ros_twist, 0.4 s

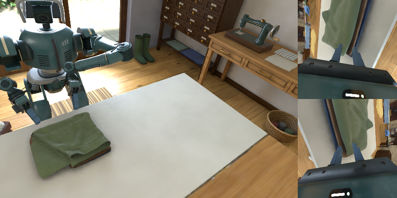R 429 -193 877, 74 30 -60, 62 4 79, 32. L 412 -5 876, 77 -20 -60, -62 -4 -78, 32. Base. Camera 1235 -220 1639, -59 49 -64, 56 82 12

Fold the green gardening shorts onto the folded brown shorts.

right_twist: {linear: {x: -0.014, y: 0.000, z: 0.072}, angular: {x: -0.01, y: 0.23, z: 0.00}}
right_gripper: {position: 0.032}
left_twist: {linear: {x: -0.013, y: -0.001, z: 0.072}, angular: {x: -0.02, y: 0.24, z: 0.01}}
left_gripper: {position: 0.032}
cmd_vel: {linear: {x: 0.000, y: 0.000}, angular: {z: 0.000}}
